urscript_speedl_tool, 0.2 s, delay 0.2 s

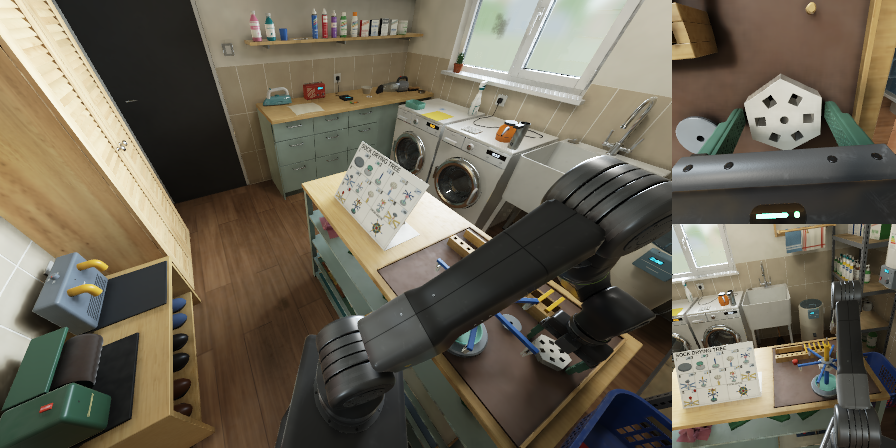R 586 689 234, 0 100 0, 47 0 -88, 90. Base. Camera 712, 0 68 74, 100 0 0

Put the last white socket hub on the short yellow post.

speedl(in_tool([0.000, 0.000, 0.000, 0.00, 0.00, 0.00]), a=5)
rq_move(103)
set_base([0.000, 0.000, 0.00])
